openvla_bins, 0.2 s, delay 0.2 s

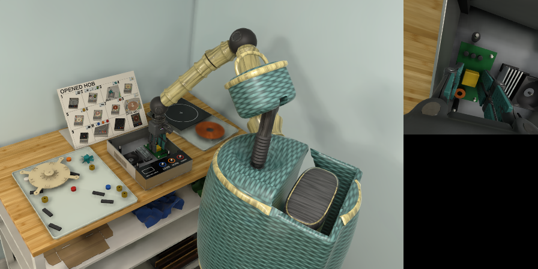R -219 56 1979, -10 82 56, -76 30 -57, 42. Base. Camera 1233, 10 -82 -57

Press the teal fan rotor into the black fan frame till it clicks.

118 115 114 127 132 131 95 128 128 128
